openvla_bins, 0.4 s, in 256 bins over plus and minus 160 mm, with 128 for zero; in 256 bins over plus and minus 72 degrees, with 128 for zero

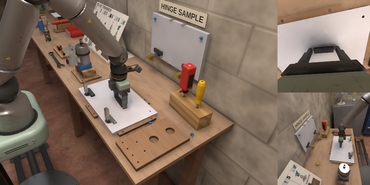R -83 36 963, -1 81 59, 48 52 -70, 81. Camera 624, 1 -81 -58

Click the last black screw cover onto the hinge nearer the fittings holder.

128 128 129 128 128 128 188
